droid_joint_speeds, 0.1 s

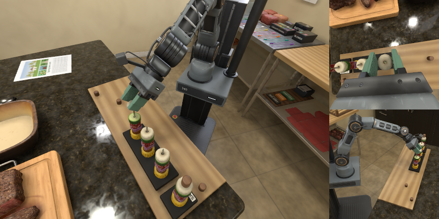R joints 2 19 91 -37 33 -127, 642 -78 210, 62 -35 -70, -48 -88 0, 36. Torso joints 495. Base. Camera 908 151 552, -62 -27 -74, -45 89 5

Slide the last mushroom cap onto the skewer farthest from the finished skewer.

[0.00, 0.08, 0.11, -0.19, -0.14, 0.23, 0.64, 0.000, 0.000, 0.000, 0.00]
